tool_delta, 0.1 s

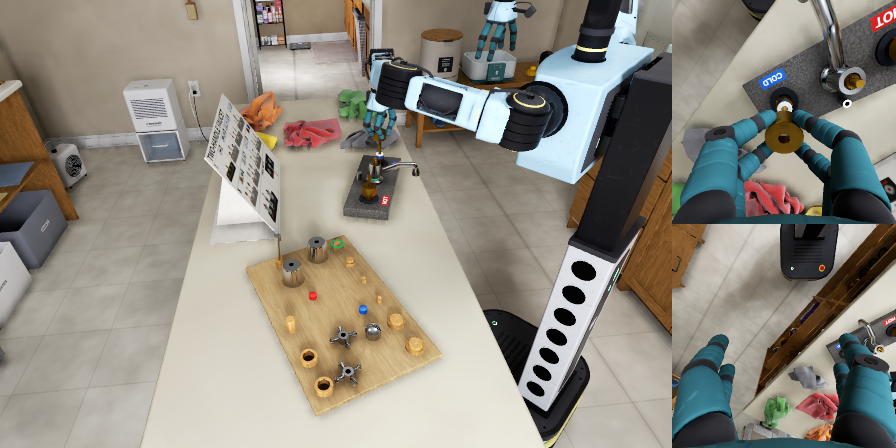R 452 399 1337, 0 100 0, -70 0 -71, 112, tips 19 -66 131, 19 66 131, -19 66 131, -19 -66 131. L 115 620 1282, 0 100 0, -65 0 -76, 15, tips 19 16 130, 19 -16 131, -19 -16 130, -19 17 130. Base. Camera 767, -2 61 80, 100 4 0

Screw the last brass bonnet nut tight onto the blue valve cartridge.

R500500500500500500500 L502500507500500500485t499489496i501518492m501518492r501481491 B500500500
